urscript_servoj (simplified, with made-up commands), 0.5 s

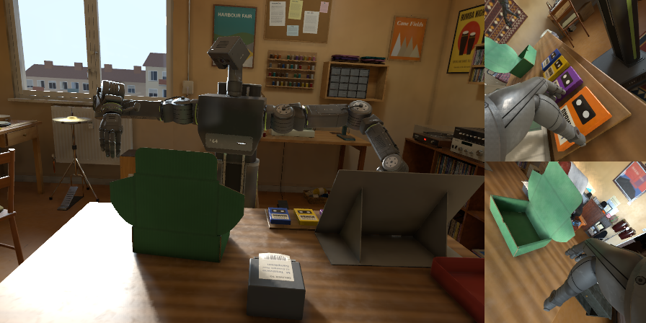R joints 79 78 -62 117 87 -70 14, 482 -292 245, 0 -1 -100, 90 43 0, 81, tips 13 -11 103, 17 88 105, 3 90 105, -11 91 102, -23 88 86. L joints 54 105 -85 91 140 -69 -114, 276 522 46, 0 -1 -100, -19 98 -1, 81, tips 12 7 104, 17 -86 105, 3 -86 105, -10 -87 102, -24 -86 87. Torso joints 656. Base. Camera 1438 226 494, -96 -12 -25, -14 99 6
right: servoj([1.3806, 1.3673, -1.0740, 2.0482, 1.5229, -1.2292, 0.2486])
right: rq_move(0)
right: set_thumb([0.013, -0.011, 0.103])
right: set_index([0.017, 0.088, 0.105])
right: set_middle([0.003, 0.090, 0.105])
right: set_ring([-0.011, 0.091, 0.102])
right: set_little([-0.023, 0.088, 0.086])
left: servoj([0.9367, 1.8356, -1.4914, 1.5836, 2.4427, -1.2067, -1.9885])
left: rq_move(0)
left: set_thumb([0.012, 0.007, 0.104])
left: set_index([0.017, -0.086, 0.105])
left: set_middle([0.003, -0.086, 0.105])
left: set_ring([-0.010, -0.087, 0.102])
left: set_little([-0.024, -0.086, 0.087])
set_torso([0.656])
set_base([0.000, 0.000, 0.0000])

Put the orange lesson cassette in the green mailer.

right: servoj([1.3803, 1.3682, -1.0740, 2.0487, 1.5230, -1.2288, 0.2485])
right: set_index([0.017, 0.090, 0.105])
right: set_ring([-0.011, 0.091, 0.103])
left: servoj([0.9223, 1.8024, -1.5334, 1.5606, 2.4543, -1.1602, -2.0298])
left: rq_move(9)
left: set_thumb([0.013, 0.004, 0.104])
left: set_index([0.017, -0.085, 0.105])
left: set_middle([0.003, -0.083, 0.105])
left: set_ring([-0.010, -0.084, 0.102])
left: set_little([-0.024, -0.084, 0.088])
